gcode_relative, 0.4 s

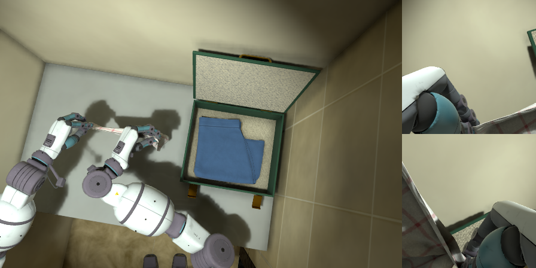R 778 -98 338, 22 -66 -72, 89 -16 42, 0, tips 20 48 154, 30 65 156, 5 61 155. L 822 141 331, 40 -41 -82, -85 15 -50, 0, tips 18 -54 153, 31 -61 154, 5 -62 154. Base. Camera 629 -265 1330, 15 0 -99, -2 -100 0

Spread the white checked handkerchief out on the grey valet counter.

T1 G91 G1 X-2.5 Y1.3 Z-0.4 A0.0 B0.0 C0.0 S0.1
T2 G91 G1 X-2.4 Y1.2 Z0.0 A-0.3 B-0.3 C-0.3 S0.0
